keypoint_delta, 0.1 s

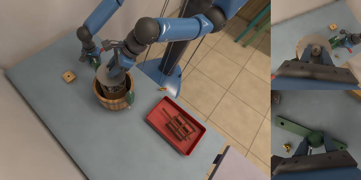R -226 706 517, 0 100 0, -99 0 13, 51. L -79 462 300, -56 82 -10, -16 1 99, 33. Base. Camera 739, 4 91 42, 100 -5 0

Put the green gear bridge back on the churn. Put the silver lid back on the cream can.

R500500500490501501510501499 L500515500505501468495501531 B500500500
